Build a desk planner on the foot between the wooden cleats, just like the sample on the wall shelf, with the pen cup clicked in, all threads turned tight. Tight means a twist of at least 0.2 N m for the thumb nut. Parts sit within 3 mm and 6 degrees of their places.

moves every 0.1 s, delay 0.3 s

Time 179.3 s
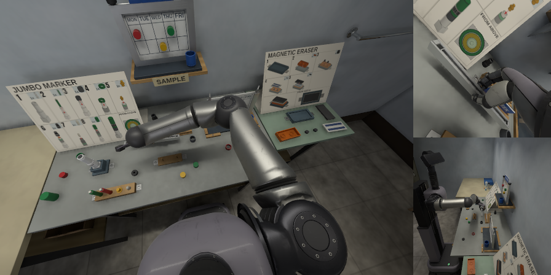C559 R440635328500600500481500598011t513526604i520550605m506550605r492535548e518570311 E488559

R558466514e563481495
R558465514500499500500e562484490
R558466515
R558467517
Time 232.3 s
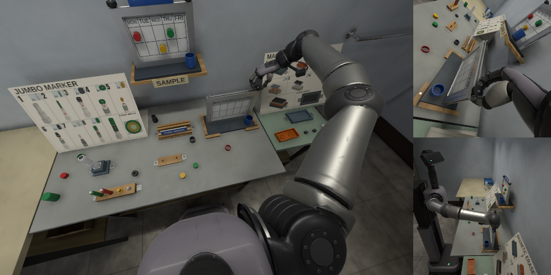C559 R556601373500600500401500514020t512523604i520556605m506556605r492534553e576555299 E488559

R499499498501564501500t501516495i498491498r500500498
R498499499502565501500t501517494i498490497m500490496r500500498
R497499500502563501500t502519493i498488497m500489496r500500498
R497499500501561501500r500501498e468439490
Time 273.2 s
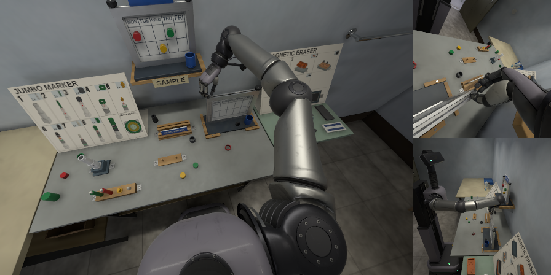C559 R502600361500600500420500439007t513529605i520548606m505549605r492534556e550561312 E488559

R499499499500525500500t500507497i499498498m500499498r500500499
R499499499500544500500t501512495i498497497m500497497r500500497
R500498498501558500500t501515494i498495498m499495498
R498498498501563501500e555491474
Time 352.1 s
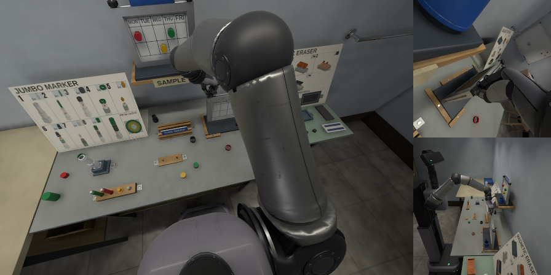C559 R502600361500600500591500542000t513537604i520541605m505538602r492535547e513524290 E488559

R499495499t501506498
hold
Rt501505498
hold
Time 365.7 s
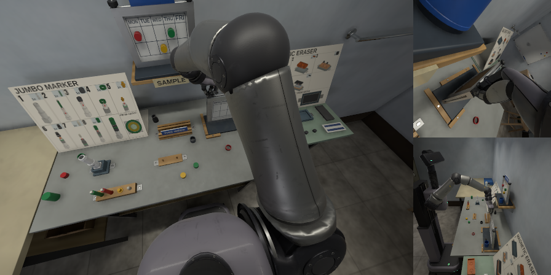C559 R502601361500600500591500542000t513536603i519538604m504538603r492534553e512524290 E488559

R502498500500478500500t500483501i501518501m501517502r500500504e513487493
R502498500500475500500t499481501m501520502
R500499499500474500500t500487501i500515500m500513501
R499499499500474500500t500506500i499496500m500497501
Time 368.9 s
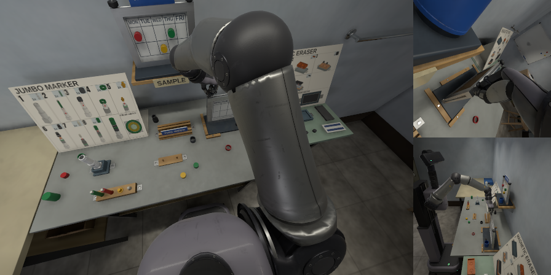C559 R502599361500600500591500542000t513538603i520539604m505539602r492536547e513524289 E488559

Rt501505498i499498499r500500501
R499498499
hold
Rt501504499
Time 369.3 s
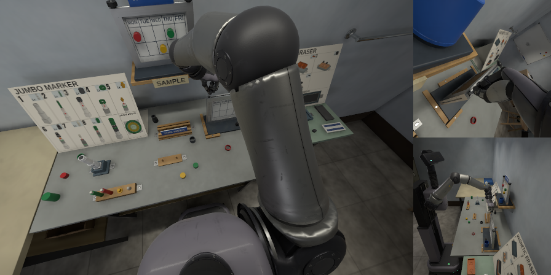C559 R503597361500600500591500541000t513539603i519541605m505540603r492536548e513523289 E488559

Rt500501500i500499500m500501501
Rt500498500i501502501m500504502
Rt500488501i501510502m500513503r500499503
Rt500478501i501518501m500520502r500499504
Rt499477501i500521500m500521501r500498506
Rm500514500r500499505
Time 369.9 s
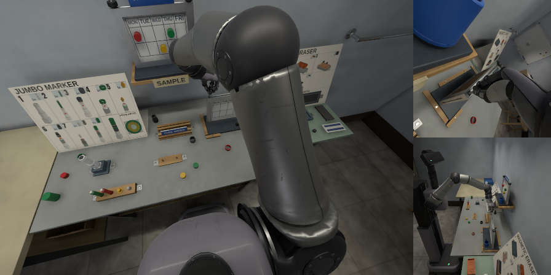C559 R503597361500600500591500541000t513536603i521545606m505544605r492536548e513523289 E488559

hold
Rt500498500i499502499r500500502
Rm500500499
hold
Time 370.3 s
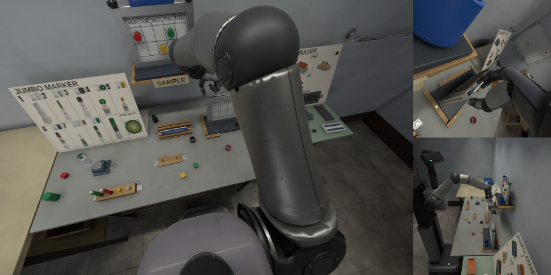C559 R502597361500600500591500541038t512514604i521565606m505565606r492534555e513523289 E488559

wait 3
R500500499
R500501499
R500503499
R499505499
R499508499
R499510499
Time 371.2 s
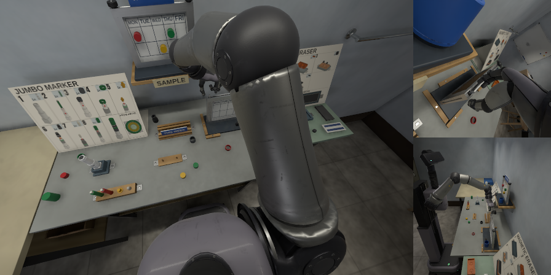C559 R503597361500600500591500541038t512514604i520565605m505564605r492534556e513523289 E488559

R500509499
R500507499
R500504499
hold
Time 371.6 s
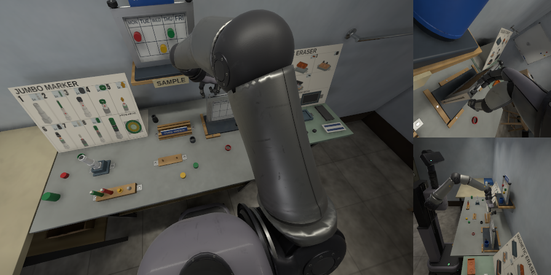C559 R502600361500600500591500541038t512514604i520565605m505564605r492534556e512524289 E488559

hold
hold
Rt500504500i500496500m500497500
Rt500505500i500495500m500496500
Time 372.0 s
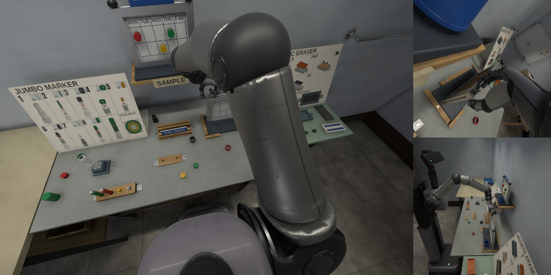C559 R503601361500600500591500541038t512514604i520565605m505564605r492534556e512524290 E488559

Rt500505500m500496500
Rt500505500i500495500m500496500
Rt500504500i500496500m500496500
Rt500504500i500495500m500496500
Rt500504500i500495500m500496500
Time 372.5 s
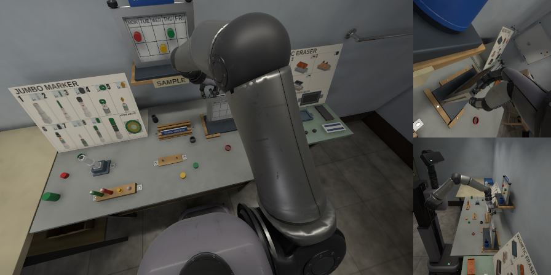C559 R503601361500600500591500541029t512518604i520560605m505560605r492534556e512524290 E488559

Rt500504500i500495500m500496500
Rt500504500i500495500m500496500
Rt500505500i500495500m500496500
Rt500505500i500495500m500496500
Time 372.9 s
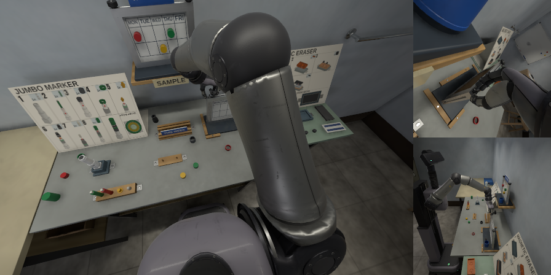C559 R503601361500600500591500541018t513524605i520553605m505555605r492534556e512524290 E488559

Rt500505500i500495500m500496500
Rt500505500i500495500m500496500
Rt500505500i500495500m500496500
Rt500505500i500495500m500496500
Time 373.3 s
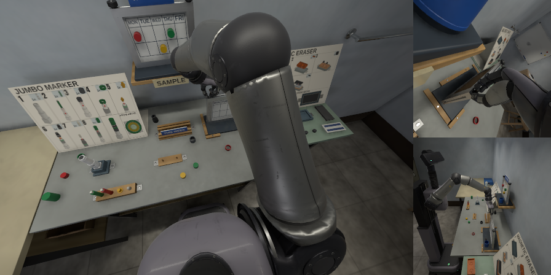C559 R503601361500600500591500541007t513529605i520547605m505550605r492534556e512524290 E488559

Rt500505499m500496500
Rt500500499m500496500
Rt500505498i499496498m500499499
Rt501512496i498494498m500498498r500500498
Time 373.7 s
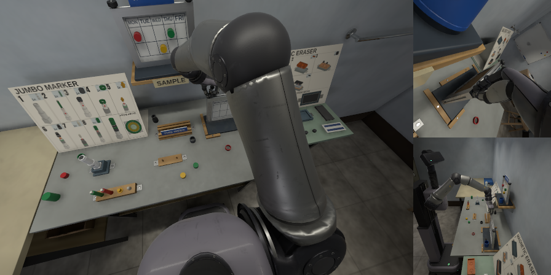C559 R503601361500600500591500541000t513533605i521543606m505545605r492534556e512524290 E488559

Rt502518493i497492496m500495496
Rr500500497
hold
Rr500500498
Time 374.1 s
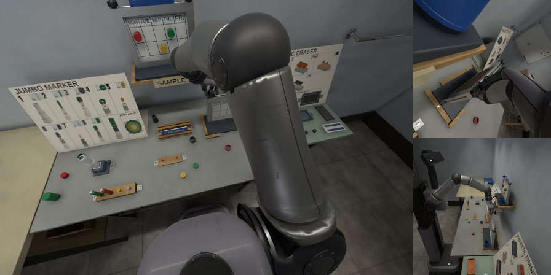C559 R502601361500600499591500542000t512536604i519538604m505542603r492534554e512524290 E488559

Rr500500498
Rr500500498
Rr500500498
Rr500500498
R503499500501496500500t503512495i500498499m500499499
R503499500501488500500t502499499i501508502m500507502r500500502
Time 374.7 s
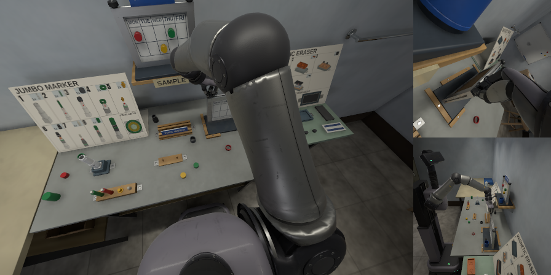C559 R502601361500600499591500542000t511537603i519538603m505542603r492534550e512524290 E488559

R503499500500480500500t501485501i502515502m500515502r500499505
R503498500500476500500t502480501i501520501m501518502
R501499500500474500500t500482501i500518500m500515501r500500504e516487493
R500498499500474500500t500491500m500507501
R499499499500474500500t500508500i500496500m500496500
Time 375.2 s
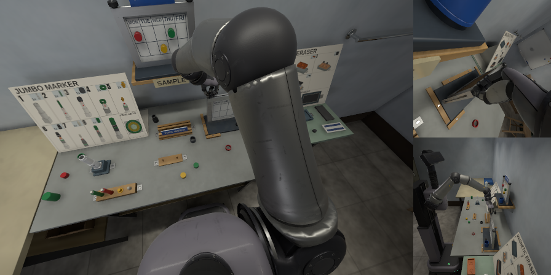C559 R503602361500600500584500554007t513530604i520548605m505551604r492533553e514521288 E488559

R499499499500474500500t500509500i500496500m500495500
R499499499501478500500i500496500m500495500
Rt500505500i500496500m500495500
Rt500504500m500495500
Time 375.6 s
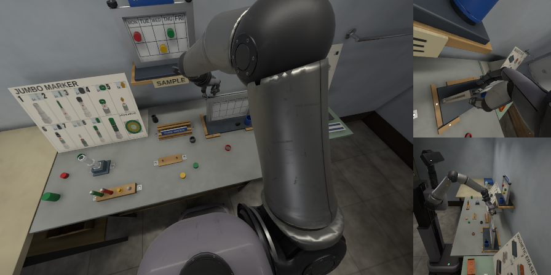C559 R503601361500600499564500576023t513522605i520558605m506558605r492534555e519518286 E488559

R499499499500498500500t500504500i500496500m500495500
Rt500504500i500496500m500495500
Rt500504500i500496500m500495500
Rt500504500i500495500m500495500
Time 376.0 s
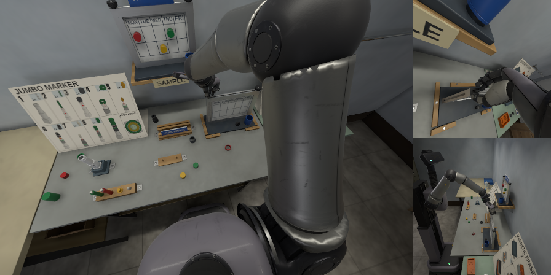C559 R502601361500600500552500586011t513529605i520553605m505552605r492534555e521516285 E488559

Rt500505500i500495500m500495500
Ri500495500m500495500
Rt500500499i500495500
R500499500500511500500t500508497i499497499m499496498
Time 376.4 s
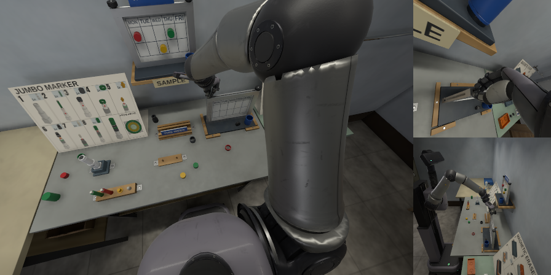C559 R502601361500600500551500586003t513533605i520549605m505547605r492534555e521516285 E488559

R500500500500527500500t502519492i498493497m499492495r500500498
R500499500500541500500t503529486i497489494m499488492e477518511
R500499500500548500500r500500497
R501499501500541500500t504527484m499492495
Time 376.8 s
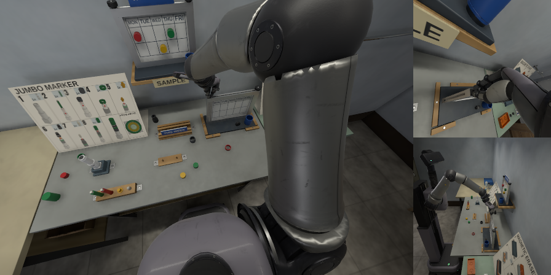C559 R502601361500600500556500583000t513534604i520543605m505543605r492534555e519517285 E488559

R502499502500526499500r500500498
Rt504525485i497494497m500493496r500500498
Rr500500498
Rr500500498
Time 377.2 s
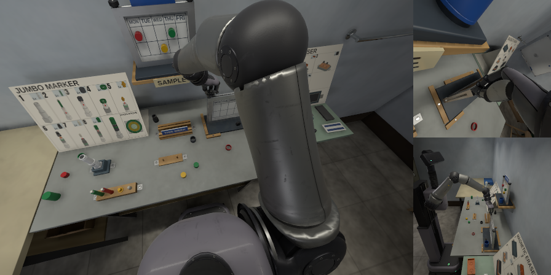C559 R502601361499600500588501547000t513540603i520538602m505538602r492534552e513524289 E488559

Rr500500498
Rt504522488i499493496m500494497r500501498
R505496500t503517492i500496498m500497499r500501498
R505494500t502514494i501498499m500499500
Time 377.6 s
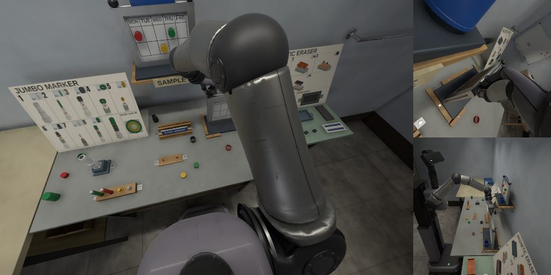C559 R502601361500600500591500542000t512540603i517539603m504537601r492534550e512524290 E488559

R505490500t502511495i501499499m501500500r500501499
R505487501t502509496i500500499m501501501
R505486501t501508497i499500500m501501501r500501499
R504489501t500504498i499500500m500502501
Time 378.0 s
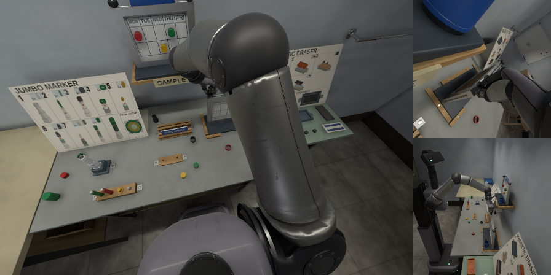C559 R502600361500600499591500542000t512540603i519540603m504537602r492535548e512524289 E488559

Rt500504498i499499500
hold
Rt500503499
hold
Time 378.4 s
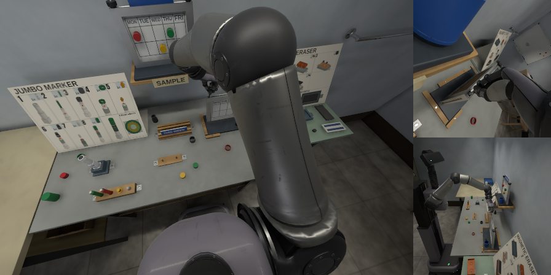C559 R503597361500600500591500542000t513541603i520543604m505539602r492536547e512523288 E488559

R500499499t500499501i499500500m501503502r500500501
Rt500498500i500501500m500503502r500500502
Rt499495501i501503501m500506503r500499502
Rt499485502i502511502m500515504r500499504
Rt499475501i501518501m500523503r500498506
Rt498475500i501516500m500518501r500498506
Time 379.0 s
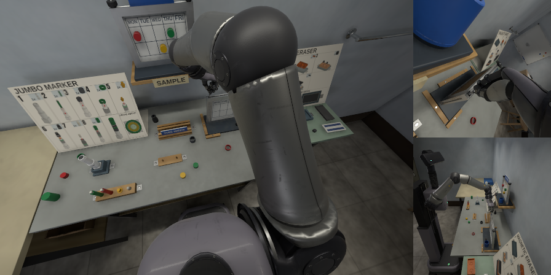C559 R503596361500600500591500542000t513540603i520545605m504540603r492536548e512523288 E488559

Rt499484499i499512499m500513499r500499504
Rt500493500i499506500m500506500
Ri499502500
hold
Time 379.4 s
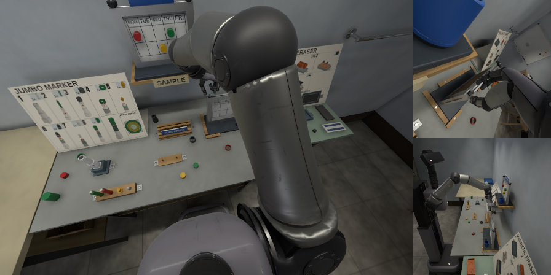C559 R503596361500600500591500542035t512515604i521563606m505562605r492533555e512523288 E488559

Rt501501501m501500500
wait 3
R499501499
R499503499
R499506499
R500508499
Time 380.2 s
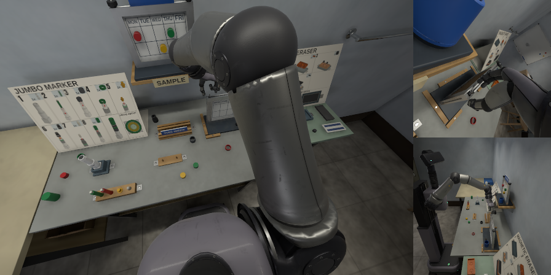C559 R503596361500600500591500542039t513514605i520565606m506565606r492533555e512523288 E488559

R500509499
R500509499
R500507499
hold
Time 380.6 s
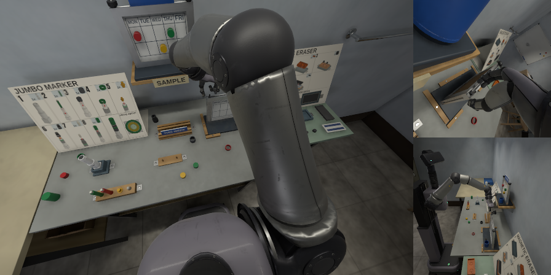C559 R502599361500600500591500542038t513514605i520565606m506565606r492533555e511524289 E488559

hold
hold
hold
Rt500506500i499494500m500494500
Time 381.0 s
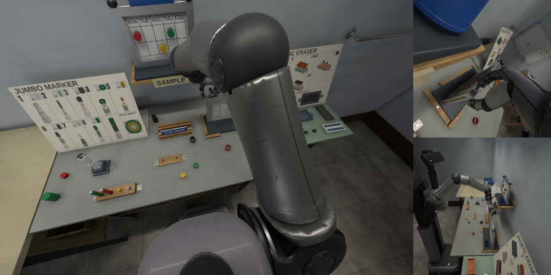C559 R503601361500600500591500542038t513514605i520565606m506565606r492533555e511524289 E488559

hold
Rt500506500i500493500m500494500
Rt500506499i500493499m500494499
Rt500506500i500493500m500494500
Rt500505500i500494500m500494500
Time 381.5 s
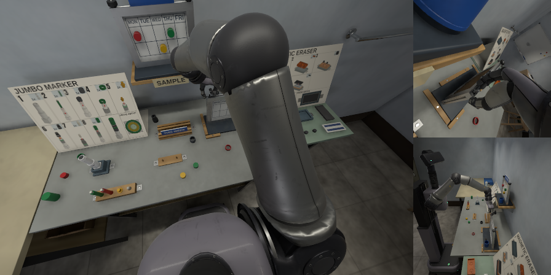C559 R503601361500600500591500542027t513519605i520559606m506559606r492533555e511524289 E488559

Rt500504500i500495500m500495500
Rt500505500i500494500m500494500
Rt500505500i500494500m500494500
Rt500505500i500494500m500494500
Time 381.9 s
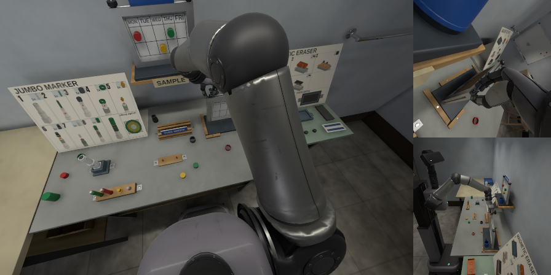C559 R503601361500600500591500542014t513525605i520551606m506552606r492533555e511524289 E488559

Rt500506500i500494500m500494500
Rt500506500m500495500
Rt500506499
Rt500506497i499496498m499497498
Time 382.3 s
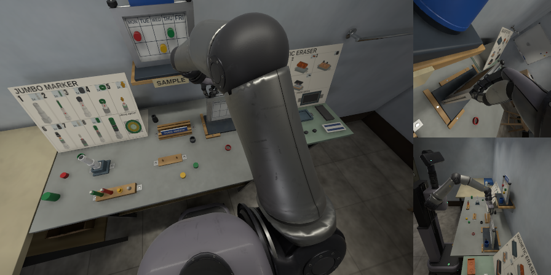C559 R503601361500600500591500542001t513531605i520545606m506545606r492533555e511524289 E488559

Rt501511495i498493497m499495496r500500498
Rt501515494i497492497m499494496
Rt501512495i498495498m500496498r500500497
Rt502512495i499495498
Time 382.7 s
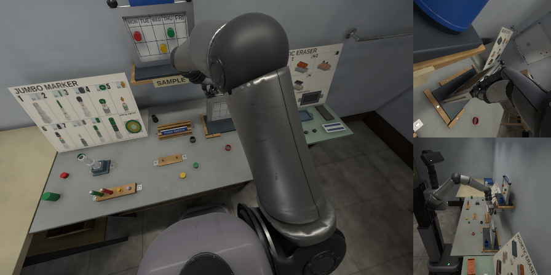C559 R502601361500600500591500542000t513535604i520541605m505540604r492533555e511524289 E488559

R502499500500499500500t502512495r500500498
R502499500500492500500t501505497i500502500m500503500r500500499e507494499
R502499500500484500500t500492500i501513502m500514502r500500502
R501499500501478500500t500483501i501520501m501519502r500500504
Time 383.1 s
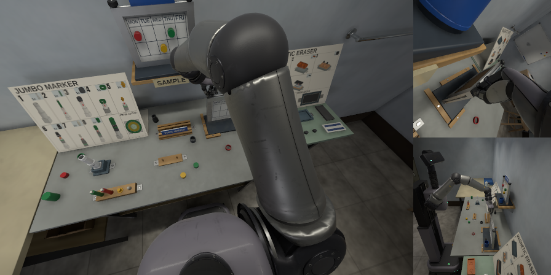C559 R502601361500600500591500542000t513536604i519539604m505539603r492533552e511524289 E488559

R501498500501475500500t499481501i501520501
R500499499500474501500t499487501i500514500m500512501
R499499499500474500500t500507500i500495500m499496500
R499499499500474500500t500509500i500495500m499495500
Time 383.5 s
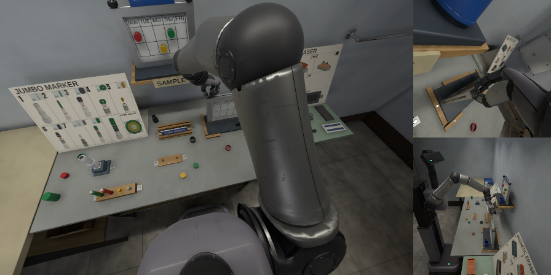C559 R503602361500600500580500560021t513522604i520556605m506555605r492533555e514521287 E488559

R499499499500475500500i500494500e519491495
R499499499500482500500t500505500i499494500m500495500
Rt500504500m500495500
R500499499t500504500i500494500m500495500
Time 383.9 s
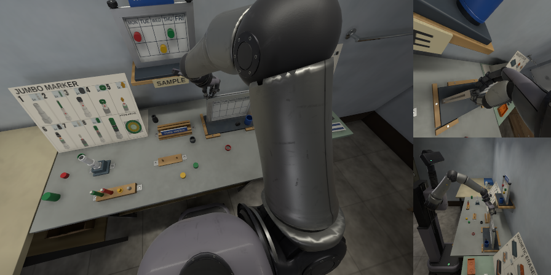C559 R503601361500600500559500581015t513527604i520555606m505553605r492533555e519517285 E488559

Rt500504500i500493500m500495500
Rt500504500i500494500m500495500
Rt500504500i500494499m500495500
Rt500505500m500496500
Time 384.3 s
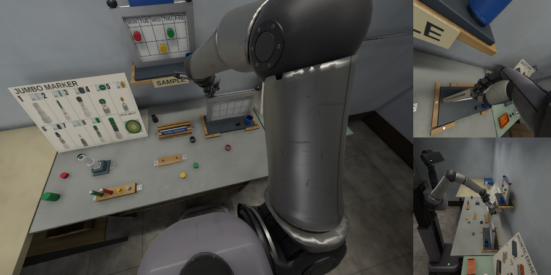C559 R502601361500600500552500586005t513531605i520549606m505548605r492533555e521516285 E488559

Rt501508497i499495498m500497498r500500499
R499499499500509500500t502517492i497491496m500493495r500500498
R500499500500525500500t503525486i496488494m499490493r500500497
R500499501500540500500t503526485i496488494m499491494
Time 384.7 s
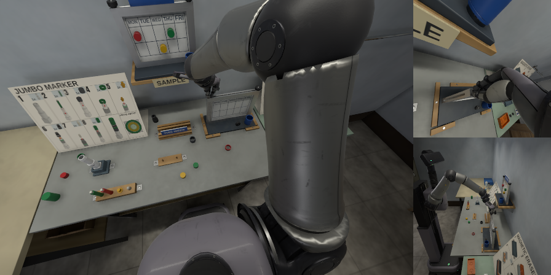C559 R503601361500600500552500586000t513534605i520542605m505543605r492533555e521516285 E488559

R500499502500548500500r500500498e474522514
R501499502500542500500t504525486m498492496r500500498
R502499501501527500500m499492496r500500498
Rr500500498
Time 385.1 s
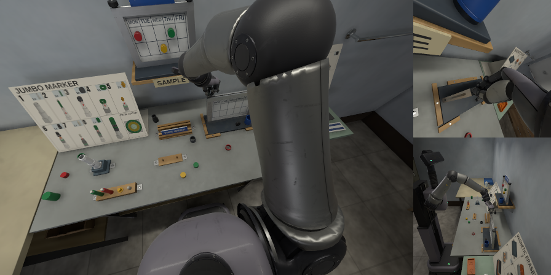C559 R502601361500600499578500562000t512538603i519536603m505539602r492533552e515521288 E488559

Rt504526486r500500498
R502499501500502500500r500500498
Rr500501498
Rt504526485i496491495m499492495
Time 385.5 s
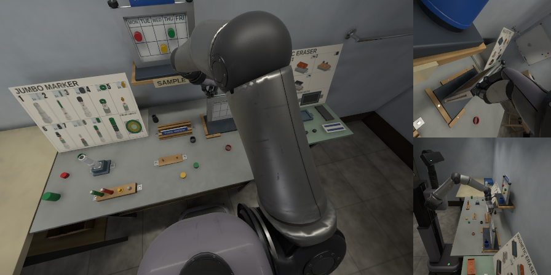C559 R502601361500600500590500543000t512538603i519536603m505538602r492533550e512524289 E488559

hold
R503498501t504523487i497492496m499493496r500501499
R503496501t503518492i498495498m500495498
R503494501t503514494i499496498m500497499
R503490500t502512495i499496498m499498499r500501499
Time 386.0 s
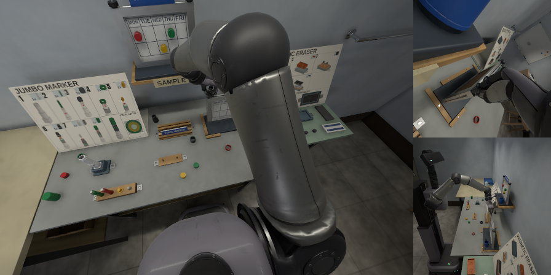C559 R502601361500600500591500542000t512538603i519537603m505538602r492535548e512524290 E488559

R503487501t501511496i499497499m499499500
R502487501t501509497i499497499
R502489500t501506498i499498499m500500501
Rt501503499i499501500m500501501r500500502
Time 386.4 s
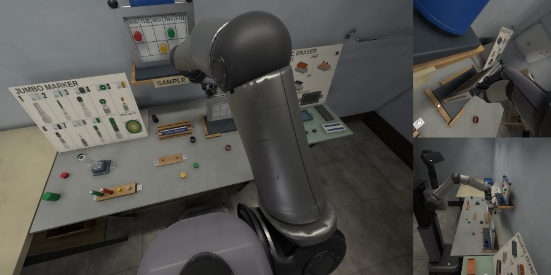C559 R502600361500600500591501541000t512537604i519538604m505538603r492536547e512524289 E488559

R499496499t501502499r500499504
Rt501504499
hold
Rt501502500
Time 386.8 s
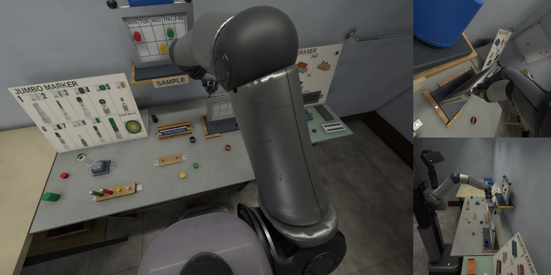C559 R503597361500600500591500541000t512538604i519539604m505539604r492536548e512523288 E488559

Rt500500499i501502500m500502501r500499501
Rt500499500i502503501r500499502
Rt500500499m500503501r500499502
Ri501502501m499502501
Rt500495500i502507502m499507502r500500501
Rt499484501i503516502m499517503r500500502
